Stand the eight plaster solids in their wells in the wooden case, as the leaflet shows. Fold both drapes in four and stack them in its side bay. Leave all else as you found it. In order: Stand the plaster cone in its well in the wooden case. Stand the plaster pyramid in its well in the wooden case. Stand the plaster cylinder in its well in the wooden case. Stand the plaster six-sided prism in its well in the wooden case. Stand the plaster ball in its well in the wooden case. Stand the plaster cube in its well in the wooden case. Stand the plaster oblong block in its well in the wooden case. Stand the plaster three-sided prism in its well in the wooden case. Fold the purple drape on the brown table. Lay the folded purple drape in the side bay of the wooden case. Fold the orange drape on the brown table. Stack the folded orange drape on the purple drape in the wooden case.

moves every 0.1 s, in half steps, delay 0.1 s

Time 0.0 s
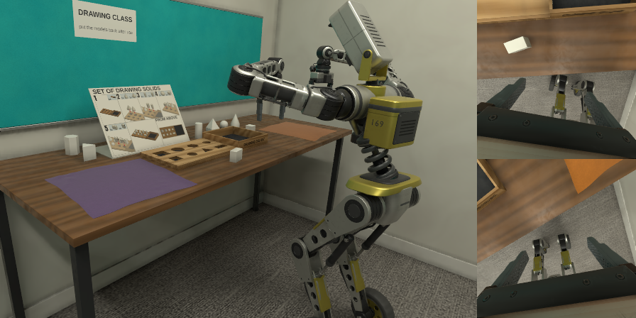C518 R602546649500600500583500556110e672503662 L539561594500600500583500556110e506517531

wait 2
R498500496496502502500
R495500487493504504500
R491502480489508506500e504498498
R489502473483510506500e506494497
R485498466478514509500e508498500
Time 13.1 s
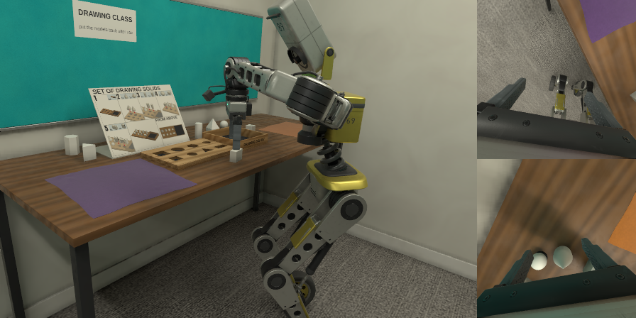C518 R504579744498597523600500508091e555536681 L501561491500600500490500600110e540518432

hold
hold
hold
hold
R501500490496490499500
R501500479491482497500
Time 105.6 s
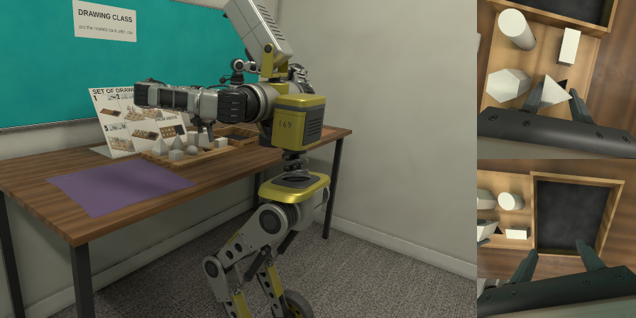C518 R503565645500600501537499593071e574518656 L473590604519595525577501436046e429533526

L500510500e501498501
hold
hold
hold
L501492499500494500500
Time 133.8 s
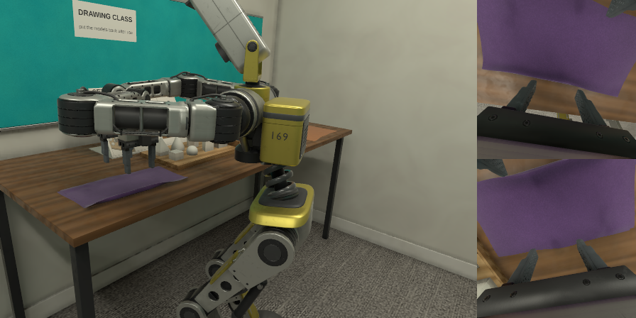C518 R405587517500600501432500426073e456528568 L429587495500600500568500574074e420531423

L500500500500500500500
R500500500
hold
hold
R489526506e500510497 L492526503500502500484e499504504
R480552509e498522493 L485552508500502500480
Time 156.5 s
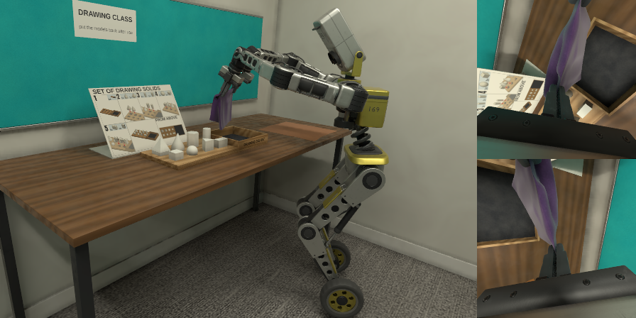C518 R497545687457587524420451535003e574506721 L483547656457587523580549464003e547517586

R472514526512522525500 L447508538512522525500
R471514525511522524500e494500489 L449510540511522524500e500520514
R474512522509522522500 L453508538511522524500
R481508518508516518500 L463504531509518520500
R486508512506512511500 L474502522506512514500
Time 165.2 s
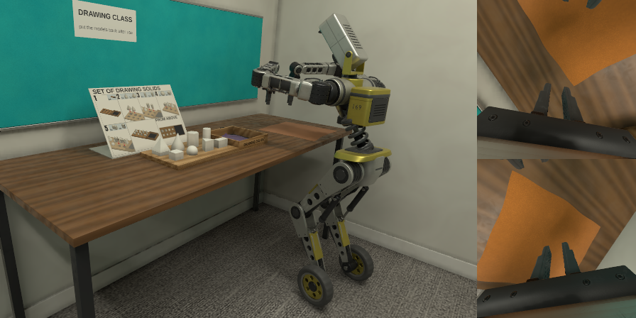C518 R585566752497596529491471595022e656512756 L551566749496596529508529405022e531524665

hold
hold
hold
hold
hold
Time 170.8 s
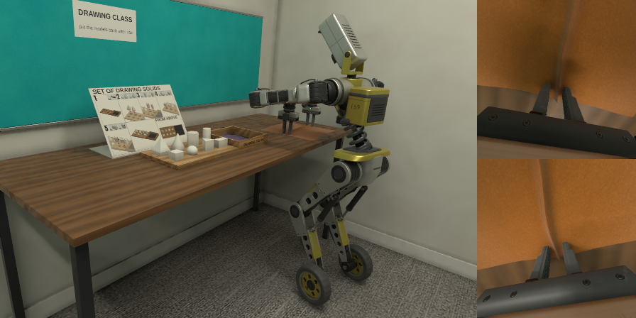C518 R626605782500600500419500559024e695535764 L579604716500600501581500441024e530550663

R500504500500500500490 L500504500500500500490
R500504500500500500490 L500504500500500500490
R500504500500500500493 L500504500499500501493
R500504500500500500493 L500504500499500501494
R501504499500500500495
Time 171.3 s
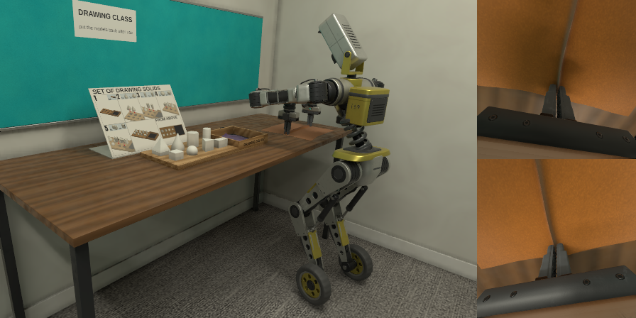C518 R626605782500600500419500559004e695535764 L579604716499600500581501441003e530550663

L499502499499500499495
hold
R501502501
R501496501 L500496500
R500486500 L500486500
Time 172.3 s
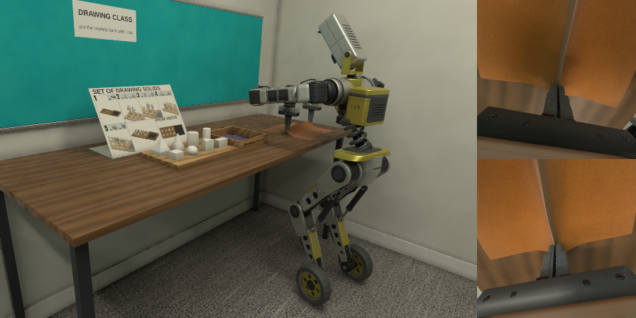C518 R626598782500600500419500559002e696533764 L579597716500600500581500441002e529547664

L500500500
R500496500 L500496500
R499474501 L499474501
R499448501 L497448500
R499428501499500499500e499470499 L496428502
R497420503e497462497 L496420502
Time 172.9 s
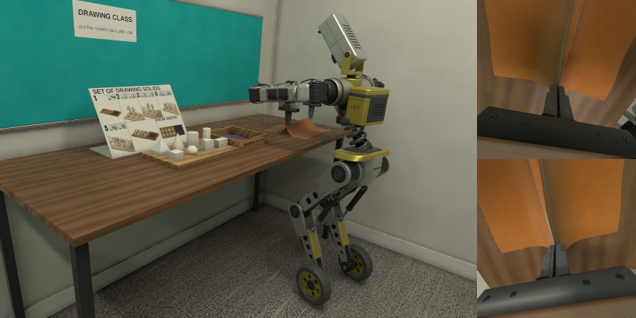C518 R626590782500600500419500559002e696531764 L578590716500600500581500441002e529544664

R496414504 L496416502500500500500
R494414503e497482497 L494414503e500432503
R490416507e486468498 L490416507e501420499
R485422513500500500500e473458497 L482420513e504424496
R464428527 L464430527e504442493
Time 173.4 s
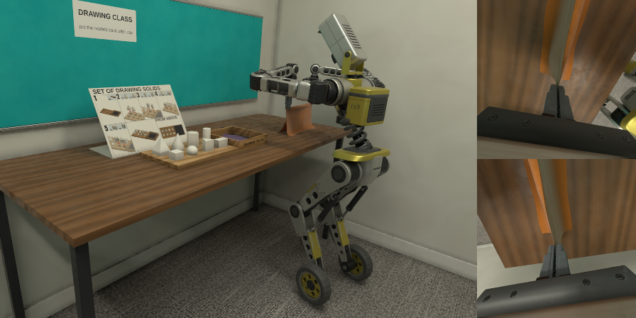C518 R624567784500600500419500559002e693522763 L576567718500600500581500441002e529528665

R451448534 L453448535e505448491
R465492525 L467490524e501474493
R490534507 L492532506
R514556491501500501500 L513556493503500503500
R528562482502500504500 L526562481503500503500
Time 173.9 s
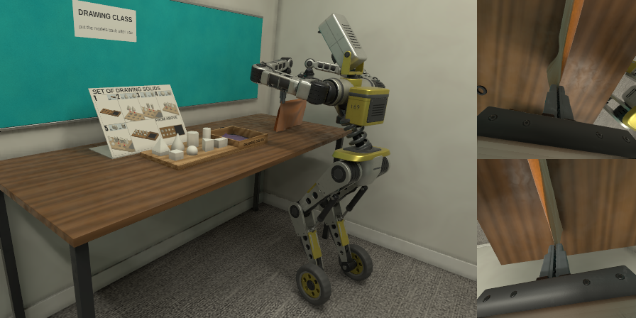C518 R617563788500600500419500559002e683517763 L570563723500600500581500441002e530519664

R536558473504500507500 L535560472503500506500
R540554469504500507500 L539554471504500507500
R543552469504500507500 L543552469506500508500
R542552470506500508500 L543552469506500508500
R542552470506500508500 L543552469506500508500
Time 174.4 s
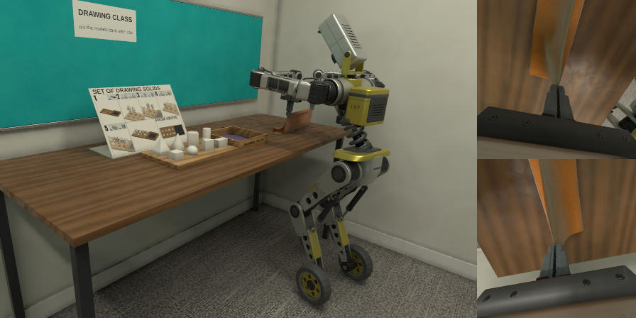C518 R628579781494600504419493558002e699525762 L580579715493600505580508441002e529525664

R543552469506500508500 L542550468504500507500
R543552469506500508500e557516477 L542552468504500507500e512514522
R542552470504500507500 L540552469506500508500
R540548472504500507500 L540548469506500508500
R539546471504500507500 L539544471506500505500
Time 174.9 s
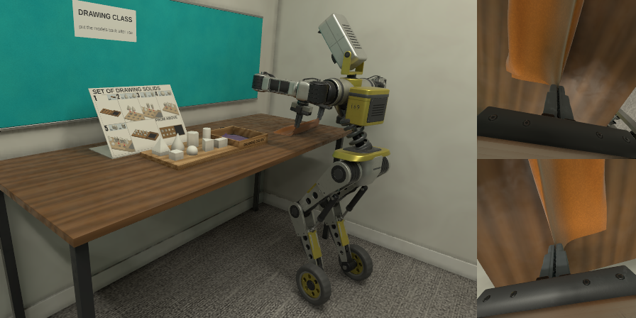C518 R639593773486599510420483558002e716531757 L591593707486598510579517442002e533530671

R536538473 L535538475503500503500
R532530478 L530532476
R528526479 L528526479
R525522482500500500522 L525520482500500500522
R514512491 L514512488
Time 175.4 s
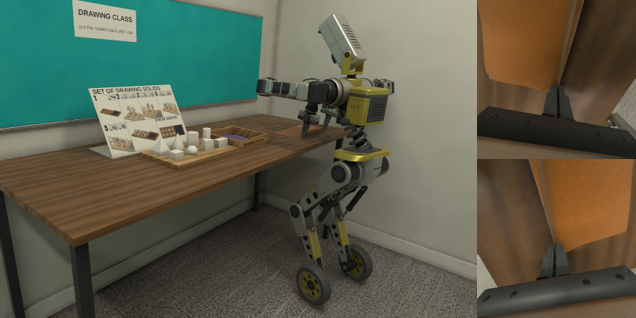C518 R648602766484598511421480558003e726535751 L600602700484598512579520442002e539536678

hold
L500500500
hold
R501500499
R500496500 L499496501
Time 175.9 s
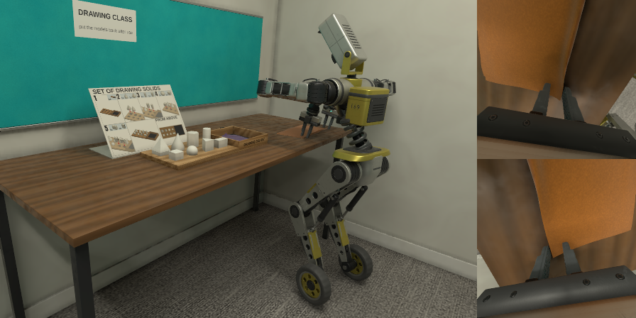C518 R649603765484598511421480558024e728535749 L601603699484598512579520442024e540538679

R499472499 L500472503
R494448495500502500503 L499448507500502500503
R490446488499512499500 L499446518497512500500
R485458481497522500506 L497456530497522500505
R482474481496530499500 L497472535496530499500
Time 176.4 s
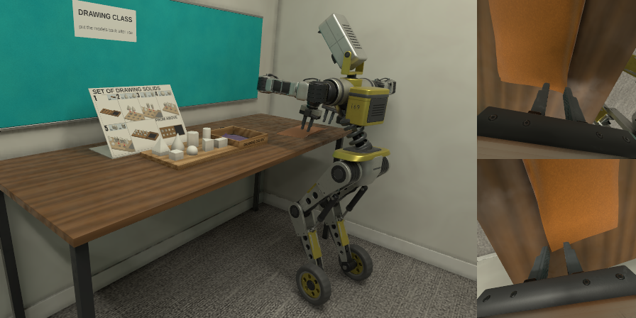C518 R648593763485598512424481562031e728533750 L601593702485598512575520437032e540533679

R484486479496534499505 L498484537496534499504
R484492479494536500500e475490515 L498492540494536500500
R482494478494536500505e471488516 L498496542494536500505
R481496477493536499500 L497498544496536499500
R479498475493538499504 L497498544496538499505
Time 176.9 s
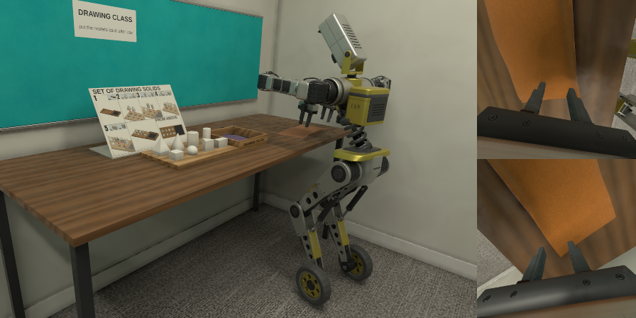C518 R643590757489599511448485584041e722531754 L600589713489599511551515415041e540530679

R479498475496538499500 L497498544496538499500
R479498475496536499505 L497498544496536499504
R478496474494536500500 L497498544496536499500
R478496474494538500504 L498498542497538500505
R479498472494538500500 L497496544497538500500
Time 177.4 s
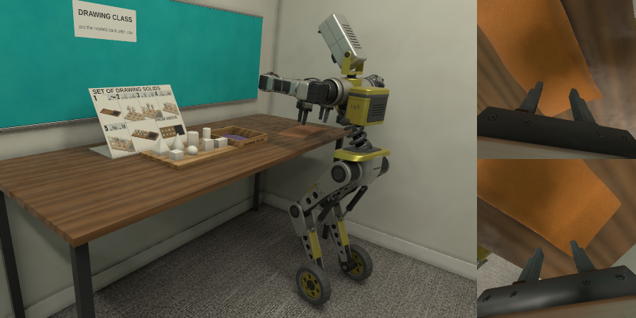C518 R637589751494599510481489598054e712530759 L599589725494599510519510402055e542530681

R479498472494536500505 L497496544494536500504
R479498475493536499500 L497498544494536500500
R479498475493536499504e463488510 L498498542496538499505
R478498474496536499500e463490510 L496498543496538499500e519494515
R478496474496538499505e466494509 L496498543496536499505
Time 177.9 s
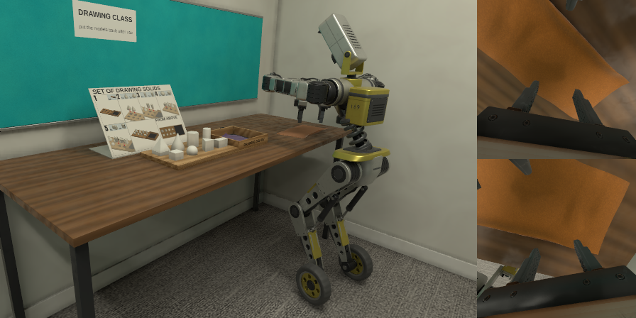C518 R631588743497600506516495599063e702529762 L599588737498600506484506401064e546531685

R481498474494538500500 L497496544497536500500
R478498474494536500504 L498496542496536499504
R479498472494536500500 L497498541496536499500
R479498475494534500500 L495498540496536499500
R484498479496528499500 L497498533497528500500
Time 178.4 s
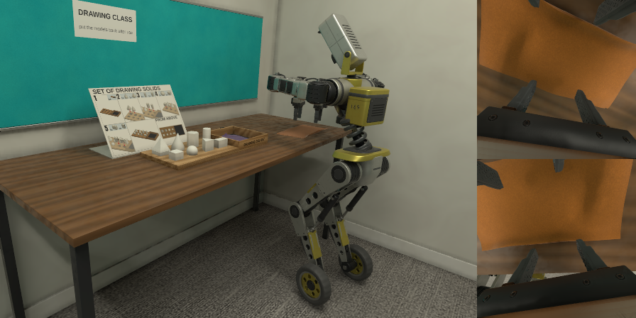C518 R626588736499600502549499587072e693528764 L598587749500600501452501412073e554531690

R488498486497520500500 L498498523499520501500
L499500510500510500500
R499500499500502500503 L500500503500502500503
L499500501500500500500
hold
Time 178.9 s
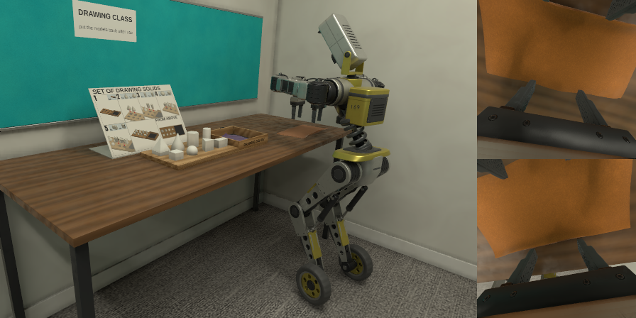C518 R624587733500600500559500581075e689528764 L597587753500600500441500419076e558532692

hold
hold
R492526500500500500484 L489526503
R483552503497498500481 L479552505
R486564503 L482566505501498501500
R492562503500500500500 L489564503
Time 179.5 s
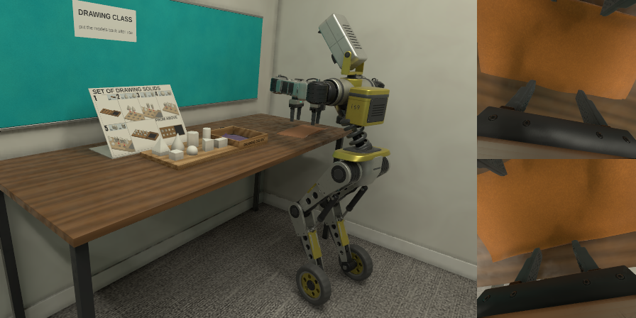C518 R622593734500600500558500581056e687531765 L595593753500600500441500419076e557535692

R497552500 L496552502
R499536499 L497536500e501514499
R500518500 L500518500e503500503
R500506500 Le500498500
L501504499500500500497
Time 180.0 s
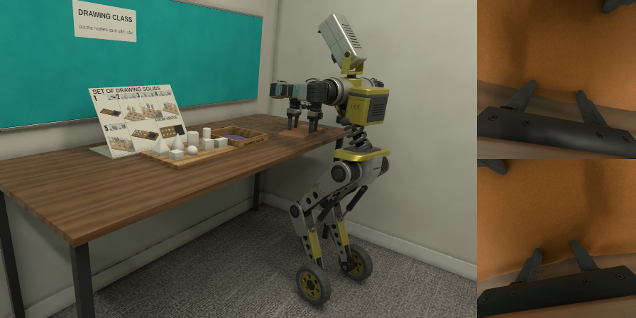C518 R621604734500600500558500581056e685537765 L593604754500600501442500419076e558540692

hold
hold
R501502501500500500490 L500504500499500499490
R501502501500500500490 L500504500499500499490
R500502500500500500490 L500504500500500500490
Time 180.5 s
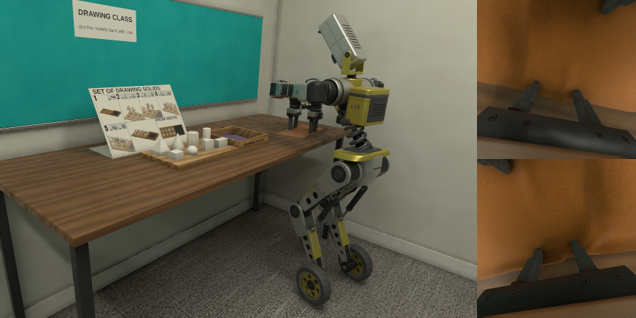C518 R621604734500600500558500581046e685537765 L593604754500600500442500419063e558540692

R500502500499500499490 L500504500500500500490
R500502500499500499490 L500504500500500500490
R500502500499500501490 L500504500500500500490
R500502500499500501490 L500504500500500500490
R501502501500500500490 L500504500500500500490
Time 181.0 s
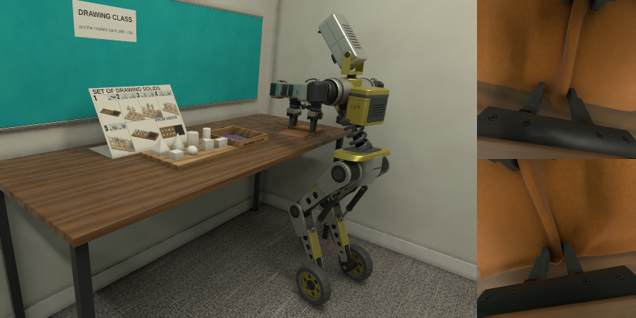C518 R621604734500600500558500581027e685537765 L593604754500600501441500419043e558540692

R500502500500500500490 L500504500500500500490
R500502500500500500491 L500504500500500500490
R500502500500500500492 L500504500499500499490
R501504501500500500494 L500504500499500499490
R501504501500500500494 L501504499500500500493
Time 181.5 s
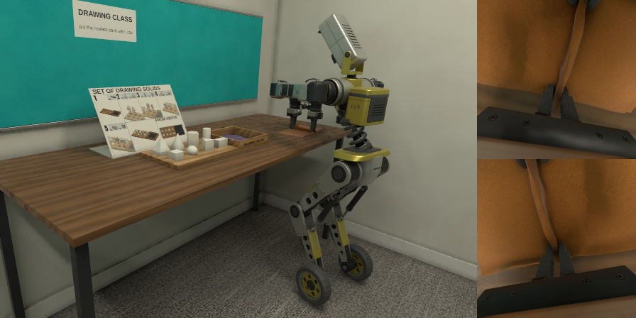C518 R620604734500600500558500581011e685537765 L593604754500600501441500419014e558540692

R501504501499500499495 L500504500500500500493
R501504499499500499495 L500504500500500500495
R500504500500500500495
L500502500
R503498500 L500496500
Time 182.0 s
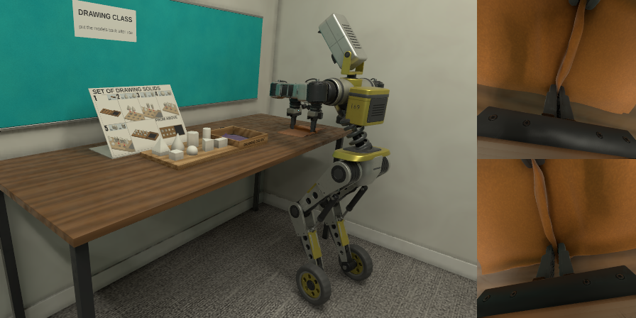C518 R620604734500600500558500581009e685537765 L594604754500600501441501419002e558540692

R503488500e500486500 L500486500
R500472500 L500470500
R501460499 L499460499
R501472499 L499472499
R500490500
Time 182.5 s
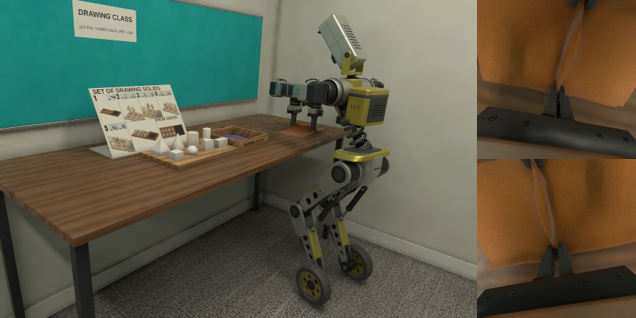C518 R621599734500600500558500581009e685534765 L594599754500600501441501419002e557538691

hold
hold
R500472500 L500472500
R500444500 L499442501
R500424500 L500422500
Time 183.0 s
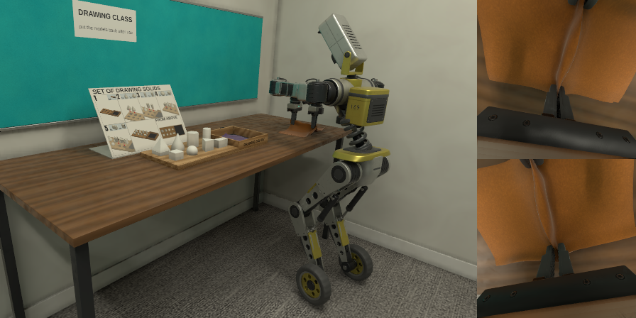C518 R621595734500600500558500581009e686532765 L594595754500600501441500419002e557536691

R501416499 L500414500e503452500
R500410500 L500410500e507448501
R500410500 L499410501e511452502
R497412506 L496412507e517456502
R492418514499498499500 L492418512500498500500e520454499
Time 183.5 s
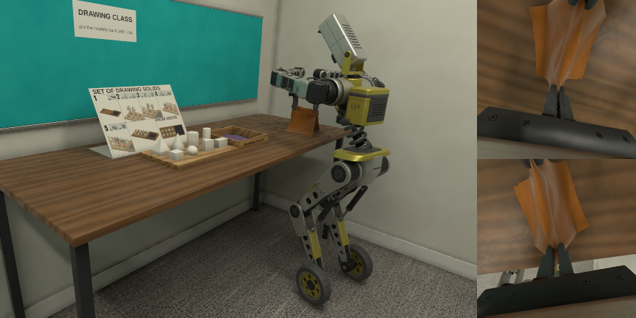C518 R621572734499600500558501581009e687521764 L593572754500600501441501419002e558524691

R494440521501486499500 L485438510501486501500e513468498
R497462530506474500500 L480458506504474501500e497480492
R497476535506468500500 L477472503506468500500
R495480540506466500500 L477478503506466500500
R493482543506466500500 L476480505506466500500
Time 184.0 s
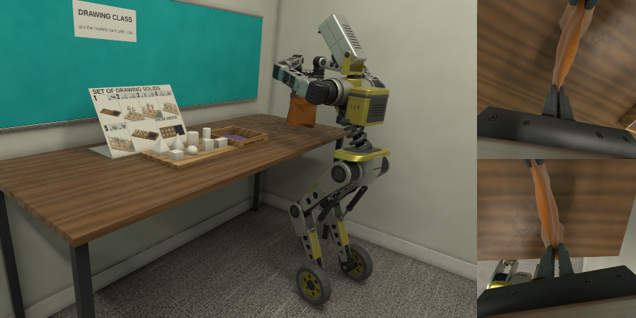C518 R619557741500600502544498590009e686515762 L589556756499600503455503411002e559516690

R490484546507466501500 L476480508506466500500
R489486547507466501500 L476482508506464500500
R487486548507466498500 L476484508507464501500
R484484549507466498500e493492499 L479484508507464501500
R483484547507466501500 L482484508506466500500
